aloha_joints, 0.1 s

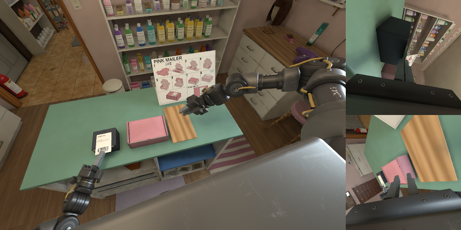R joints 75 56 -105 111 -25 -5 -26, 508 -213 159, 30 61 -73, -24 -69 -68, 20. L joints 23 47 -100 95 63 2 -43, 453 232 77, 88 -47 -5, 5 0 100, 0. Torso joints 887. Base. Camera 118 -23 733, 55 -19 -81, -32 -95 0
[0.396, 0.816, -1.753, 1.659, 1.100, 0.043, -0.753, 0.00, 1.308, 0.983, -1.832, 1.932, -0.430, -0.079, -0.446, 0.18, 0.887, 0.000, 0.000, 0.000]

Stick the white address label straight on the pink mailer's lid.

[0.400, 0.822, -1.754, 1.670, 1.093, 0.034, -0.756, 0.00, 1.308, 0.982, -1.832, 1.930, -0.431, -0.077, -0.445, 0.18, 0.886, 0.000, 0.000, 0.000]
